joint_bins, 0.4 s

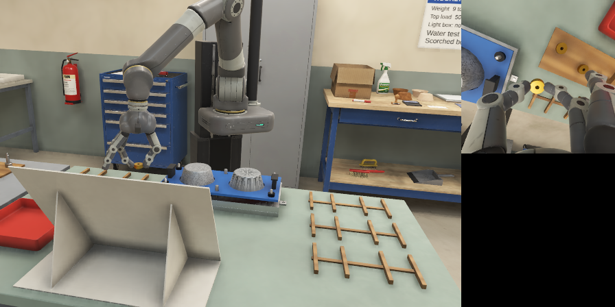R joints 24 32 -42 110 13 54 8, 334 -437 122, 0 -4 -100, -21 -98 4, 24, tips 0 -27 176, 30 98 175, 0 21 178, -30 100 174. Torso joints 781. Base. Camera 1505 -611 549, -87 37 -32, 38 92 4

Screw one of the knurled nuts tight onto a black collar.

110 86 127 178 107 100 104 16 128 128 128 128 127 128 128 128 128 128 124 130 128 128 128 128
